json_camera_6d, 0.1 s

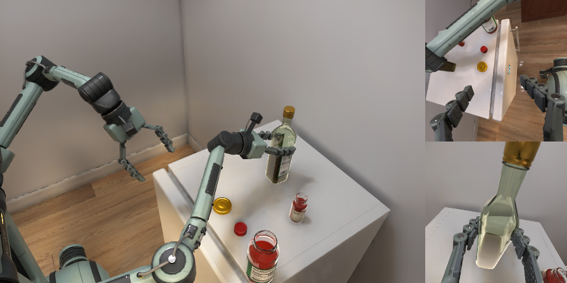R 219 6 1010, 81 0 59, 47 59 -65, 61. L -150 58 857, 49 74 46, -64 66 -38, 100. Camera 832, 0 -75 -66
{"right": {"position": [0.219, 0.006, 1.010], "rotation": [0.350, -0.806, -0.478, 0.471, 0.593, -0.654], "gripper": 0.061}, "left": {"position": [-0.150, 0.058, 0.857], "rotation": [0.591, 0.110, -0.799, -0.642, 0.664, -0.384], "gripper": 0.100}}

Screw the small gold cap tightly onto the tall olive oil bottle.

{"right": {"position": [0.219, 0.006, 1.011], "rotation": [0.350, -0.809, -0.472, 0.471, 0.587, -0.658], "gripper": 0.087}, "left": {"position": [-0.151, 0.094, 0.863], "rotation": [0.733, -0.041, -0.679, -0.521, 0.607, -0.600], "gripper": 0.100}}
